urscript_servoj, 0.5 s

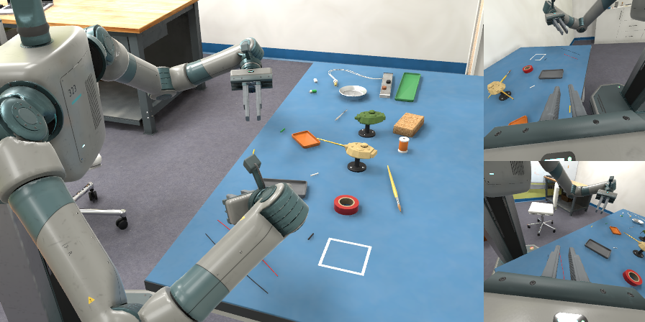R joints 38 36 -22 105 -65 100 -59, 482 -145 148, -37 80 -47, 91 42 2, 22. L joints 14 53 2 104 116 -89 116, 495 321 119, 5 -89 -46, -100 -5 -2, 22. Torso joints 651. Base. Camera 576 -1052 787, -8 85 -51, 100 6 -5
servoj([0.6564, 0.6340, -0.3764, 1.8255, -1.1417, 1.7388, -1.0341]) # right
rq_move(210) # right
servoj([0.2431, 0.9224, 0.0290, 1.8109, 2.0229, -1.5550, 2.0194]) # left
rq_move(212) # left
set_torso([0.651])
set_base([0.000, 0.000, 0.0000])

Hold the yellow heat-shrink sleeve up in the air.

servoj([0.7570, 0.5771, -0.7357, 1.5763, -1.1010, 1.7339, -1.3780]) # right
servoj([0.2157, 0.8834, -0.0174, 1.6813, 1.9908, -1.6247, 1.8465]) # left
set_base([0.000, 0.000, 0.0003])
